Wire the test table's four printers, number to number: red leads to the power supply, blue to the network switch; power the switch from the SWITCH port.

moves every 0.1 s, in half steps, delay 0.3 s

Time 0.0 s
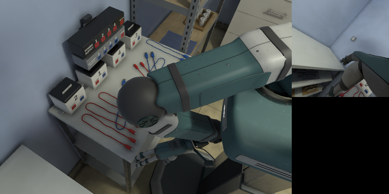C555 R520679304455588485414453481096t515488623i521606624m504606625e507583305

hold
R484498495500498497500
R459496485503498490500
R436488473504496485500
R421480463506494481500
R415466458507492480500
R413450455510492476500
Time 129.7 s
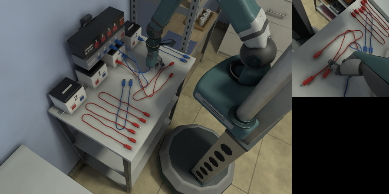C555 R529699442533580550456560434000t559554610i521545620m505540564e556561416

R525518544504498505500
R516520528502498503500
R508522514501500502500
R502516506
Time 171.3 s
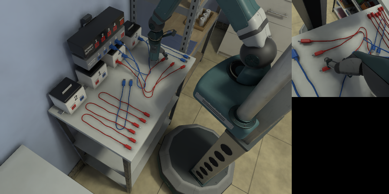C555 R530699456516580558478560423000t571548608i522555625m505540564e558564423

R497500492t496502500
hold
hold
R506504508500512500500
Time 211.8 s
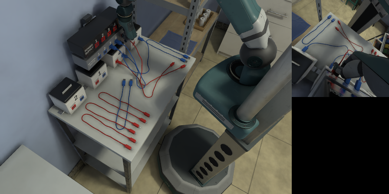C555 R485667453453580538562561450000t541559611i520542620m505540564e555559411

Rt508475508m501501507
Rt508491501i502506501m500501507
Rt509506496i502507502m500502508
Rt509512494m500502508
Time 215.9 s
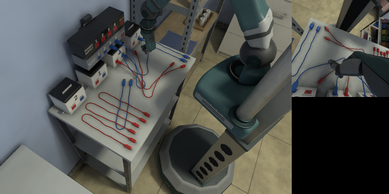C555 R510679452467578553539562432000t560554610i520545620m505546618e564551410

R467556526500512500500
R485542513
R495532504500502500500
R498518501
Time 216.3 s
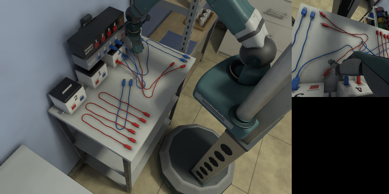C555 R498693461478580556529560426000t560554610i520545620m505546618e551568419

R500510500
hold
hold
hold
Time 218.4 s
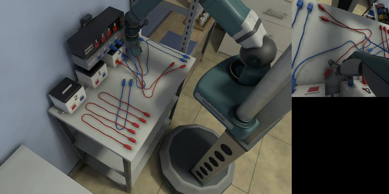C555 R497699462479580556528560425000t559554610i520545620m505531575e547574422

R494526519506504508500m500503496
R497522510m500503497
R500516503501502502500m500503497
R500510500m500503497
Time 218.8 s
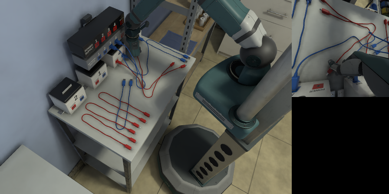C555 R495702467476576560521564427000t559554610i520545620m505535569e547577424

hold
hold
hold
Rt480506503
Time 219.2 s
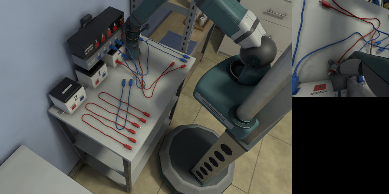C555 R495706468476575561519566427000t559554610i520545620m505539565e546579425

hold
Rt480505503
Rt481504501
Rt480503501i501500499
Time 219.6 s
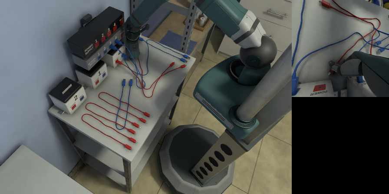C555 R495705468476575561519566427000t551554613i520545620m505540564e546579425

Rt480501502i501499498
Rt480501502
Rt481501502
Rt482502502
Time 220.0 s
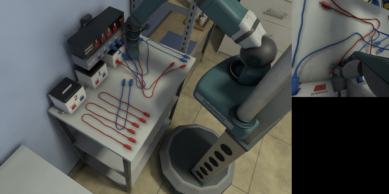C555 R495705468476575561519566427000t545553614i520546620m505540564e546579425

Rt484502502
hold
hold
hold
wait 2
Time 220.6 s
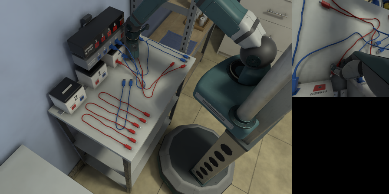C555 R495705468476575561519566427000t545552614i521545619m505540564e546579425

Rt477514496
Rt477515495
Rt478516495
hold
Rt481511498
Ri500497498
hold
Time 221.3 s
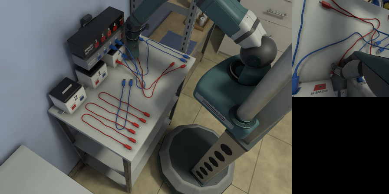C555 R495705468476575561519566427000t545555613i521547619m505540564e546579425

hold
hold
Rt482486510i500500501
Rt474480512i500500501
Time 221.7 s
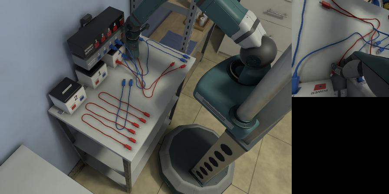C555 R495705468476575561519566427000t545555614i521547619m505540564e546579425

Rt469475512i500501500
Rt469481507i500501499
Rt475503500
Rt492516496i500498499
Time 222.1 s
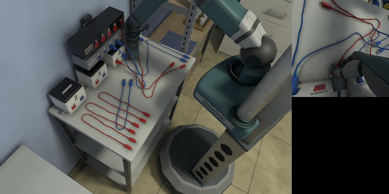C555 R495705468476575561519566427000t543545619i520546620m505540564e546579425

Rt499516496i500499500
Rt505513497
Rt506510498
hold
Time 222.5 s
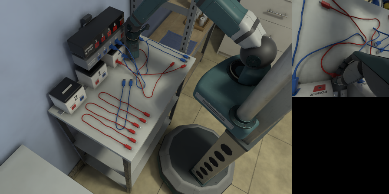C555 R495705468476575561519566427002t514527627i520549620m505540564e546579425

Rt505510498
hold
Rt504510498
hold
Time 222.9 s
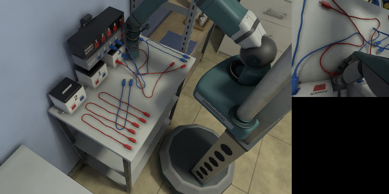C555 R495705468476575561519566427001t516529626i521551621m505540564e546579425

hold
R503502498
R509500496
R519494491499508498500
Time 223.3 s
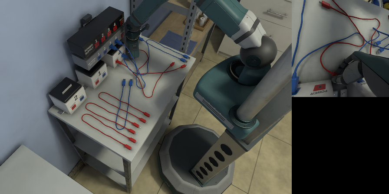C555 R495705468476575561519566427002t518529626i521551621m505540564e546579425

R529486489497522500500
R539476492496544501500
R545470497494566499500i500495498
R547472500492584499500t501509498
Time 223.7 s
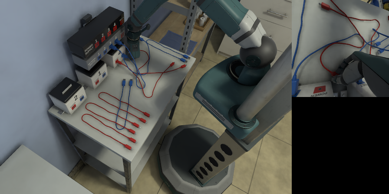C555 R497705467477576561518565426002t518529626i521552621m505540564e547578424

R550480501492592499500
R548488502494594499500
R550498501494596499500
R552504499493598498500
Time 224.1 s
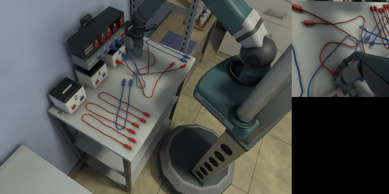C555 R506700466504578562485562423002t519530626i521553622m505540564e551572424

R552508499495598496500
R555510497496598498500
R558512495497600500500
R556516492499598498500
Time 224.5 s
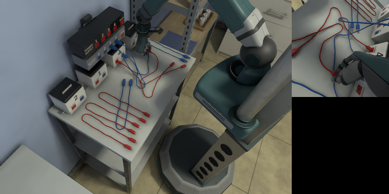C555 R518699466542580542440560447002t519530626i521553622m505540564e554570427

R551522488499590498500
R539524489499568498500
R524522492500544500500
R512514496500522500500
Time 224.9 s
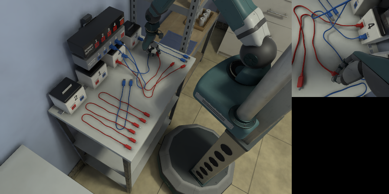C555 R530701463560580502420560498002t519530626i521553622m505540564e559570432

hold
R502504499
hold
hold
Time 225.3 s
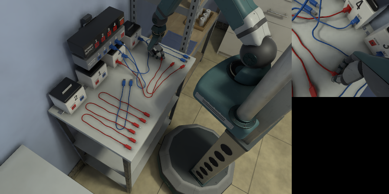C555 R536705461557580481424560525001t518529626i521552621m505540564e561570434

Rt505492500i499492498
Rt518479497i499488497
Rt518480496
Rt517487495i499490496
Ri500501500
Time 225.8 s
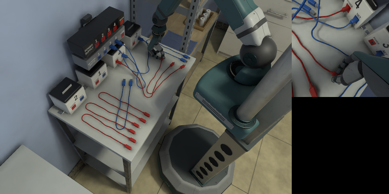C555 R536705461557580480425560526003t519527626i521550621m505540564e561571434

Rt501504500i500505501
Rt496508502i501507502
Rt495508502
Rt497506501i500502501
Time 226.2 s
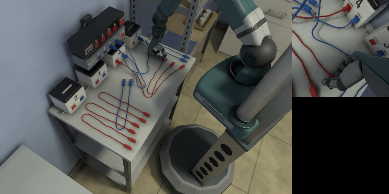C555 R536706461557580480425560526017t540507622i520538617m505540564e561571434

hold
hold
hold
R500494500t500501500
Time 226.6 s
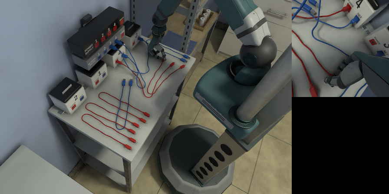C555 R536706461557580481424560526011t536516624i520545619m505540564e561571434

R500488500
R499476498500492500500
R498470497500480500500
R492472493500456500500
R487480492500430500500
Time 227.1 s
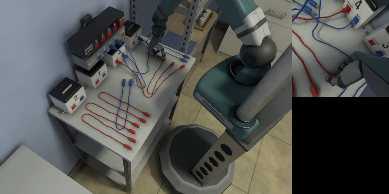C555 R536704461557580481424560525010t536518624i520545620m505540564e561570434

R485488486500408500500
R486492481500398500500
R488494477500394500500
R491494477500394500500
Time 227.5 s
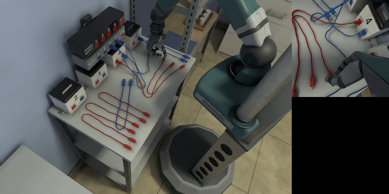C555 R535699460560580498420560502010t536518624i520545620m505540564e561566430

R495496476500396500500
R498498477500402500500
R501502482500424500500
R501504487500448500500
